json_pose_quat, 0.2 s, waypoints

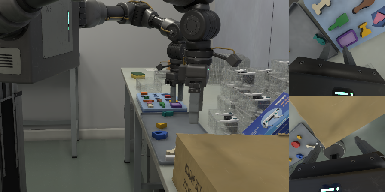R 582 -207 204, 0 0 -100, 0 -100 0, 110. L 439 507 65, 0 0 -100, 46 89 0, 40. Camera 656 -1138 452, -21 95 -22, 98 22 2
{"right": {"position": [0.582, -0.207, 0.204], "rotation": [0.000, 1.000, 0.000, 0.000], "gripper": 0.110}, "left": {"position": [0.439, 0.507, 0.065], "rotation": [0.001, 0.236, 0.972, 0.001], "gripper": 0.040}}

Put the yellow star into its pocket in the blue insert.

{"right": {"position": [0.582, -0.206, 0.204]}, "left": {"position": [0.482, 0.379, 0.064], "rotation": [0.001, 0.240, 0.971, -0.002]}}
